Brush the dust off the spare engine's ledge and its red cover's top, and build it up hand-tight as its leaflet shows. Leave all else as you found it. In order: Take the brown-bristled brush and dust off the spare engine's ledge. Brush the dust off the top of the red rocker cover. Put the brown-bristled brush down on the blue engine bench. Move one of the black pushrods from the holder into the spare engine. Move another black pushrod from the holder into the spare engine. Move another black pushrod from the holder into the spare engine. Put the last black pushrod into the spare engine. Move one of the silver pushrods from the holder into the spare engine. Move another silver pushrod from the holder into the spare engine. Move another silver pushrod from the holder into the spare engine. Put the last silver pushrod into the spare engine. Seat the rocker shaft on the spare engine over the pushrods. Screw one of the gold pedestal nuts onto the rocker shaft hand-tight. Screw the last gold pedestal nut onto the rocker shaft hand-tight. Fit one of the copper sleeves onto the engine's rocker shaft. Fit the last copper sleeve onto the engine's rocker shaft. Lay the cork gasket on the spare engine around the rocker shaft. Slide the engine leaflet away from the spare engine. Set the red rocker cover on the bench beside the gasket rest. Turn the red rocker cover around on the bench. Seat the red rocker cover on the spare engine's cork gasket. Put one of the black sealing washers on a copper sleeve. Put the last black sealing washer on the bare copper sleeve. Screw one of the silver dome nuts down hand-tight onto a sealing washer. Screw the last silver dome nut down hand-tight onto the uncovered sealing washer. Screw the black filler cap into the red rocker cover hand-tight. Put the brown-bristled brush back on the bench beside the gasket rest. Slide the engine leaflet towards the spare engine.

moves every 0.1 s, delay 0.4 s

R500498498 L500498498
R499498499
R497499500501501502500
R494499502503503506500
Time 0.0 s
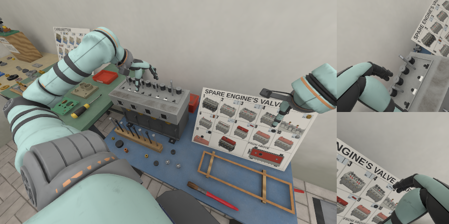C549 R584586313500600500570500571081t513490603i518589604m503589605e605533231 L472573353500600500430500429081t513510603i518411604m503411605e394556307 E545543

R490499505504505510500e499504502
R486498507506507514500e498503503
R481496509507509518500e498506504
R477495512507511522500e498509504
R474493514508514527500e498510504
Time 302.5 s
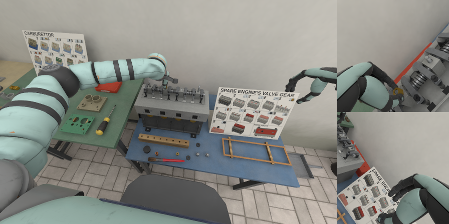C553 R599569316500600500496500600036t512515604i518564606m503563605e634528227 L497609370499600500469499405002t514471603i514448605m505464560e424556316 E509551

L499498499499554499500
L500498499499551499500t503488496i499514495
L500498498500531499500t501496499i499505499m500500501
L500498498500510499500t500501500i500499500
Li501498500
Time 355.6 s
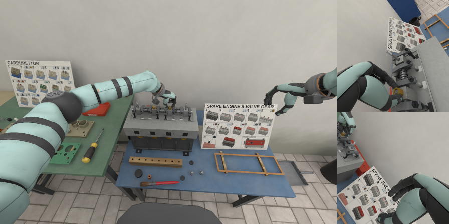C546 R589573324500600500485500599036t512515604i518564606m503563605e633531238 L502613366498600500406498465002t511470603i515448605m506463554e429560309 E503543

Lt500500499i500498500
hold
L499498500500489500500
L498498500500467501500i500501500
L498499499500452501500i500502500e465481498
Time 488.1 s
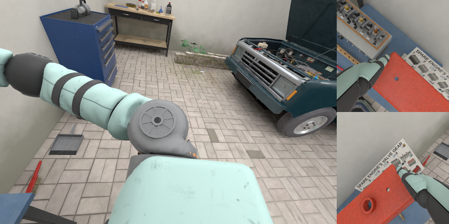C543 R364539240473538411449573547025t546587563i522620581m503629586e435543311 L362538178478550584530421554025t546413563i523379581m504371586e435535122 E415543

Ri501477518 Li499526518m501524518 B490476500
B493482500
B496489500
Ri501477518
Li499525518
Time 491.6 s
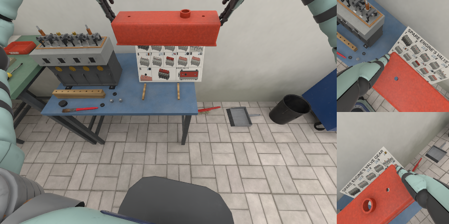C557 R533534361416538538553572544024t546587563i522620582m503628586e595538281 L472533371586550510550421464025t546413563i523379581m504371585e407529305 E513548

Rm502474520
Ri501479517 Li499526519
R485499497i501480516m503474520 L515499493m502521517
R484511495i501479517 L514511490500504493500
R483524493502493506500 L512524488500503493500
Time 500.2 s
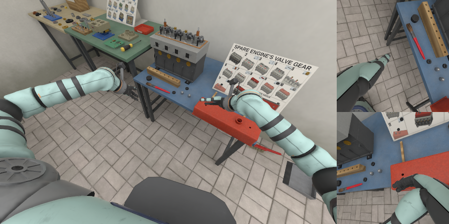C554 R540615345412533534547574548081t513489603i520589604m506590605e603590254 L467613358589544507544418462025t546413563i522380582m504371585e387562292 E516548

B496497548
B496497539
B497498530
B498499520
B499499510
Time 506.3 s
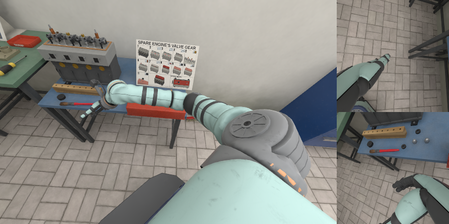C553 R423615325423533445486574565081t513489603i520589604m506590605e535591327 L373614271543544579556418516025t546413563i522380582m504371585e383562168 E460548

R528511492512479509500t500505500i500496500m500488500 L501476497497518515500
R529511496512478509500t500503500i500497500m500495500 L501476496497520515500
R530511499512478509500m500495500 L500476495497520515500
R530510502512478509500t500506500m499500500 L501477494497519515500
R530509504512478510500t500501500m500498500 L501477493497519515500
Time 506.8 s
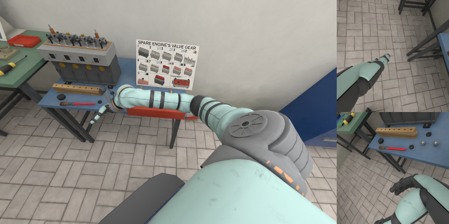C553 R431619321434535434464563569059t513505604i520574605m506578605e542593327 L372607269549554568570428506025t546413563i522380582m504371585e383558168 E460548

R530508507512477510500 L502478492497519515500
R530508509512477509500t500499500 L503478492497519515500
R530508510513478509500 L503478492497519515500
R529507511513478509500 L502479492497519515500
R528507511512477509500 L502479492497519515500
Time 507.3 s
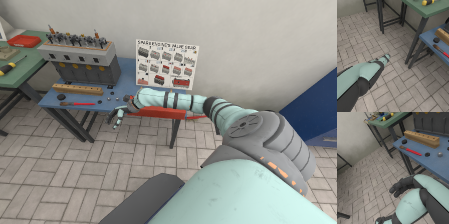C553 R448626321458543420428538558052t513508604i520572605m505573605e555593326 L372595265552573545585452480025t546413563i522380582m504371585e382550167 E460548

R527507512512477509500 L503479491496520515500
R527507513513478509500 L503480490496519515500
R527507514513478509500 L504480489497519515500
R526508515513477508500 L503480489497519515500
R525508517513477508500 L503480488497519515500
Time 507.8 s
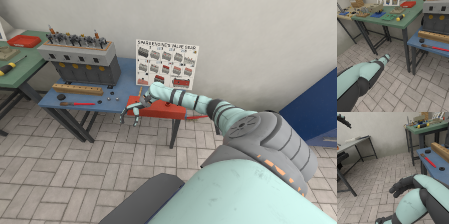C553 R465631328484557419405512527052t513507604i520572605m505572605e559594324 L373584260540589522583475450025t546413563i522380582m504371585e383543164 E460548

R524509518513477508500 L503481488497519515500
R523508519513478508500 L503482488497518514500
R522505521513478508500 L502484489497515511500
R522502523513477508500 L502487491498511508500
R522499523513477508500 L502493495499506504500
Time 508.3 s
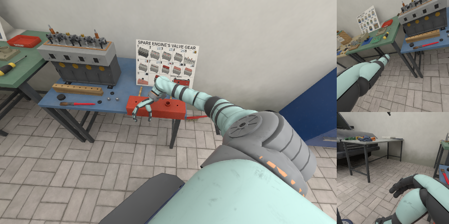C553 R480637337504574433401492486052t513507604i520572605m505572605e556593326 L373574254516599506564494423025t546413563i522380582m504371585e385536159 E460548

R522496523514478508500
R521493523514478508500 L500499499500500500500
R522491522513477508500
R523490522513477508500 L501498499
R523490522513478508500
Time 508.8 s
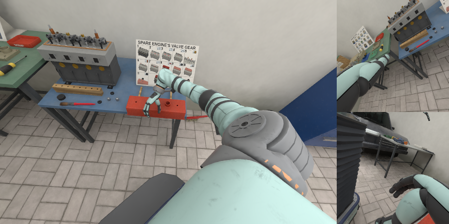C553 R493639350513589457419485444052t513507604i520572605m505572605e550588330 L374569250500600500546500411025t546413563i522380582m504371585e389529155 E460548

R523489522513478508500
R524490521513479508500
R520494517511482507500
R515497512508487505500
R508497506504493502500
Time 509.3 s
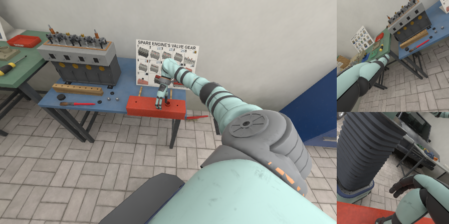C553 R505635364508599485452491413052t513507604i520572605m505572605e550582333 L373568250500600500546500411025t546413563i522380582m504371585e389529155 E460548

hold
hold
hold
hold
hold
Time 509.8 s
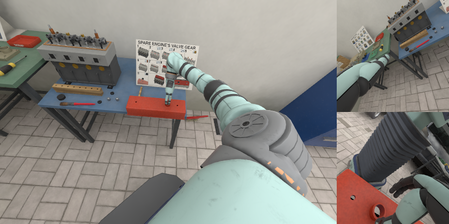C553 R513633371500600501476501403052t513507604i520572605m505572605e553580334 L373568250500600500546500411025t546413563i522380582m504371585e389529155 E460548

R500499499 L501499498
L500499498
R500499498
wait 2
R500507500
R499515500500499501500
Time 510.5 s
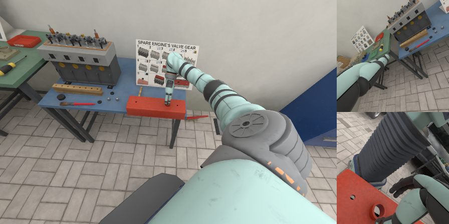C553 R512633371500600501476501403052t513507604i520572605m505572605e553580334 L373569249500600500546500411025t546413563i522380582m504371585e389529154 E460548

R499515500 L501499499
R499513500500500500500
R500511499
R501508499500500500500
R501503499
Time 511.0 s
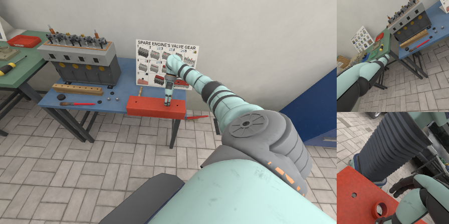C553 R512637371500600501476500403052t513507604i520572605m505572605e551581334 L373568249500600500546500411025t546413563i522380582m504371585e389529155 E460548

R500500499
hold
Rt500503500i500497500m500497500
Rt500508500i500492500m500492500
R501498499t500512500i500488500m500488500
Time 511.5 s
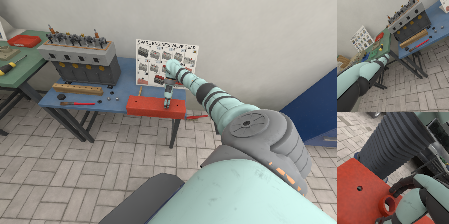C553 R512643372500600500476500403052t513507604i520572605m505572605e547583333 L373569249500600500546500411025t546413563i522380582m504371585e389529154 E460548

Rt500511500i500488500m500488500
Rt500510500i500489500m500490500
Rt500507499i500496500m500496499
Rt502520494i499491497m499491496
Rt503532487i498485495m499485493
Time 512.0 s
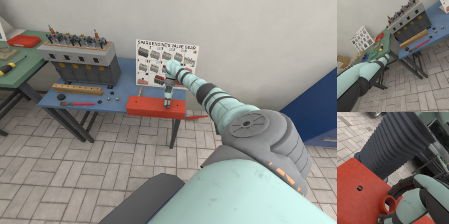C553 R512643372500600500476500403035t513515605i520563605m505563605e547583333 L373569249500600500546500411025t546413563i522380582m504371585e389529154 E460548

R500498499t504533485i498484494m499484493
R498493499500500498500t504534484i498482494m500481492
R497489499500500496500i498481494
R496485499500500496500t503533485
R496485498500500496500t502531486i497483494
R498489498t502529488i497485495m498483494
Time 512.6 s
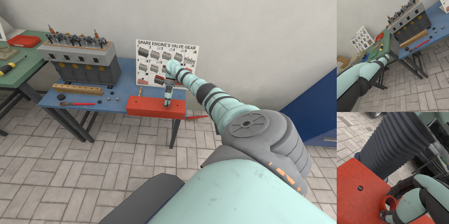C553 R512643372500600500476500403024t513522604i520558605m505559605e546583333 L373569249500600500546500411025t546413563i522380582m504371585e389529154 E460548

R500490499t501526490i498487496m498486495
Rt501524491i499488496m499487495
Rt501521493i499489497m500487495
R503496498t501519494i498490497m500488495
R513496498i498491498m500489496
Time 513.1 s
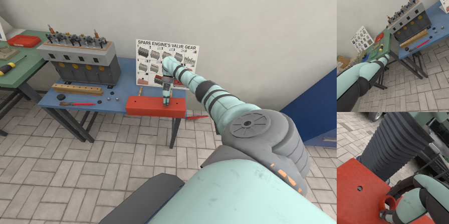C553 R510639371507600500476501403024t514521604i520557605m506558605e545581334 L374568249500600500546500411025t546413563i522380582m504371585e390529154 E460548

R525496497t501519494
R534496496t502521493i499490497
R538496497
R538496497
R537495497m499488495
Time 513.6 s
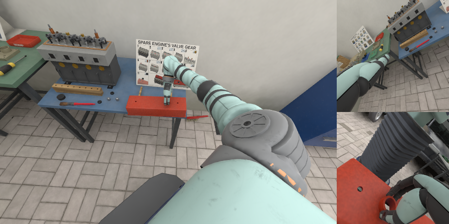C553 R513639371507600500476501403025t513521604i520557605m505558606e548581334 L374569249500600500546500411025t546413563i522380582m504371585e390529154 E460548

R537496497
R537496497t502522493i498490497m499487495
R537495497
R537495497t502523492
R537496497i498489497
